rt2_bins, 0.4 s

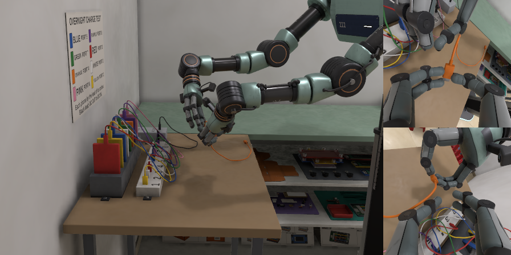R 636 -34 1037, 5 72 -69, 58 55 61, 19, tips 0 -19 145, 12 18 147, -12 18 146. L 588 -4 1002, -4 -72 -69, -89 -28 35, 10, tips 0 15 129, 12 -12 130, -12 -12 130. Base. Camera 966 1229 1398, -23 -93 -27, -97 24 1

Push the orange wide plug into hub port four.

0 107 133 124 133 137 134 215 128 128 128 128 128 128 128 128 128 128 128 128 128 128 128 255 128 128 128 128 128 128 128 128 128 128 128 128
